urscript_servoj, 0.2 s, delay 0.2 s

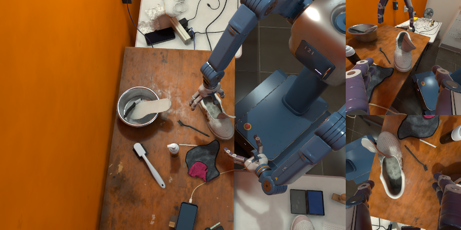R joints 140 -2 111 10 -24 13, 518 -206 188, 7 5 -100, 94 -35 5, 126, tips 0 -72 146, 12 71 147, -12 71 147. L joints 109 1 78 -118 73 120, 541 33 167, -23 -85 -47, -97 26 0, 125, tips 0 71 146, 12 -71 147, -12 -70 147. Torso joints 747. Camera 992 173 1576, -21 -29 -93, -76 65 -3
servoj([2.4373, -0.0352, 1.9368, 0.1765, -0.4188, 0.2217]) # right
rq_move(0) # right
set_thumb([0.000, -0.072, 0.146]) # right
set_index([0.012, 0.071, 0.147]) # right
set_middle([-0.012, 0.071, 0.147]) # right
servoj([1.8958, 0.0182, 1.3527, -2.0558, 1.2817, 2.1004]) # left
rq_move(3) # left
set_thumb([0.000, 0.071, 0.146]) # left
set_index([0.012, -0.071, 0.147]) # left
set_middle([-0.012, -0.070, 0.147]) # left
set_torso([0.747])

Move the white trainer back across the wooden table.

servoj([2.3350, -0.1702, 1.9572, 0.4581, -0.3668, -0.0398]) # right
rq_move(1) # right
set_index([0.012, 0.071, 0.146]) # right
servoj([1.8962, 0.0173, 1.3535, -2.0546, 1.2809, 2.1001]) # left
rq_move(4) # left
